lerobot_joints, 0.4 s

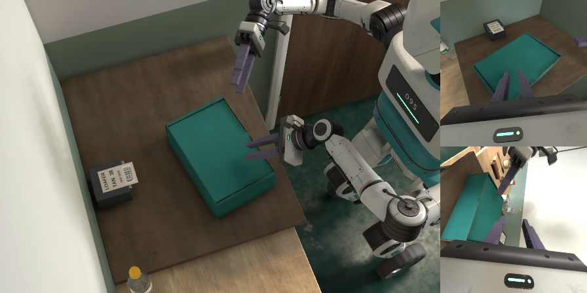R joints -5 51 28 114 -72 60 -121, 485 -304 245, 66 71 -23, 30 2 95, 49. L joints 100 8 -103 101 -129 56 83, 523 -141 158, 60 -43 -68, -51 -85 9, 24. Torso joints 342. Base. Camera 940 517 1722, -20 -40 -89, -90 44 0
{"right_j1.pos": -5.5, "right_j2.pos": 51.2, "right_j3.pos": 27.5, "right_j4.pos": 114.3, "right_j5.pos": -71.7, "right_j6.pos": 60.4, "right_j7.pos": -121.1, "right_grip.pos": 38, "left_j1.pos": 100.0, "left_j2.pos": 7.8, "left_j3.pos": -103.1, "left_j4.pos": 101.1, "left_j5.pos": -129.3, "left_j6.pos": 55.8, "left_j7.pos": 82.9, "left_grip.pos": 19, "t1.pos": 342.0, "forward.pos": 0.0, "left.pos": 0.0, "turn_left.pos": 0.0}

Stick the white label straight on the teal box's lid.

{"right_j1.pos": -5.5, "right_j2.pos": 51.1, "right_j3.pos": 27.5, "right_j4.pos": 114.4, "right_j5.pos": -71.8, "right_j6.pos": 60.3, "right_j7.pos": -121.1, "right_grip.pos": 38, "left_j1.pos": 106.2, "left_j2.pos": 19.2, "left_j3.pos": -100.4, "left_j4.pos": 118.6, "left_j5.pos": -126.0, "left_j6.pos": 61.1, "left_j7.pos": 85.7, "left_grip.pos": 19, "t1.pos": 342.1, "forward.pos": -0.2, "left.pos": 0.0, "turn_left.pos": 0.0}
